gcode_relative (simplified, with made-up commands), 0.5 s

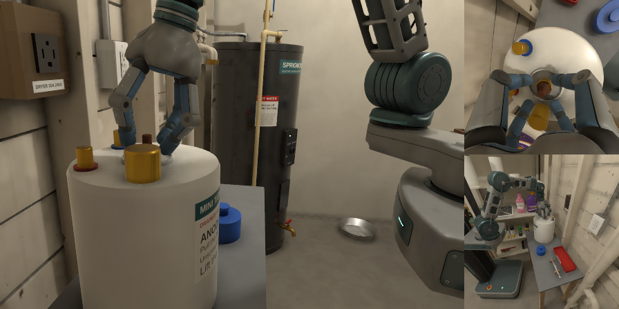R 549 222 288, 20 16 -97, -98 11 -18, 54, tips 0 -36 158, 37 0 158, 0 37 157, -37 0 157. Camera 262 591 399, 36 -89 -29, -92 -38 4

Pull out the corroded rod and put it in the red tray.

G91 G1 X0.0 Y0.0 Z0.0 A0.0 B0.0 C0.0 S33.4
M100 (thumb) 0.0 11.9 0.0
M100 (index) -9.4 0.0 -0.1
M100 (middle) 0.0 -9.8 0.0
M100 (ring) 7.7 0.0 0.0
